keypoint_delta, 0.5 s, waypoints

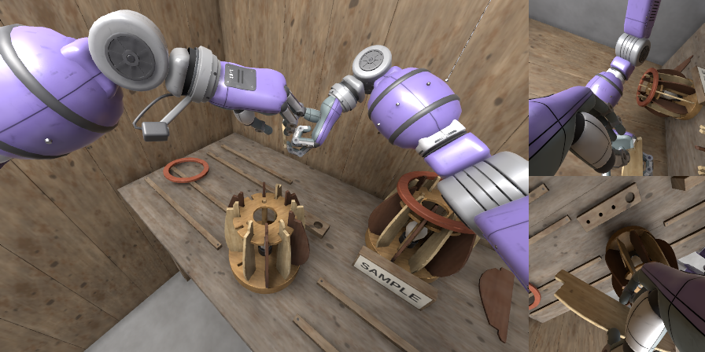R 43 233 439, -97 19 12, 12 90 -43, 24, tips 17 20 107, 17 74 108, 6 45 63, -10 42 56. L 22 164 331, 34 76 55, -94 28 18, 20, tips 15 -29 124, 24 -65 125, 6 -64 125, -10 -40 66. Base. Camera 557, 0 64 77, 100 0 0

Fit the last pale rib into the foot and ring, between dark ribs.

R500500500502514493498487506t500506498i501493498m500500501r500500500 L525515516473506498484508504t500499500m500501500r500500500 B500501500
